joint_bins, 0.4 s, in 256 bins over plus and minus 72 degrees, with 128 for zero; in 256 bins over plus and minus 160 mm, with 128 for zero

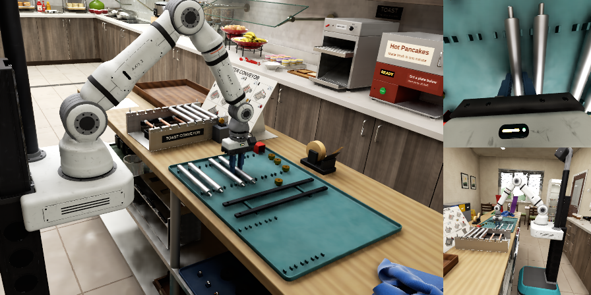R joints 4 42 109 0 30 85, 570 -34 18, 0 0 -100, -100 -2 0, 22. Torso joints 582. Base. Camera -152 -1054 635, 50 77 -39, 85 -52 6

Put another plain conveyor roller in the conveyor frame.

122 113 130 128 140 132 0 128 128 128 128
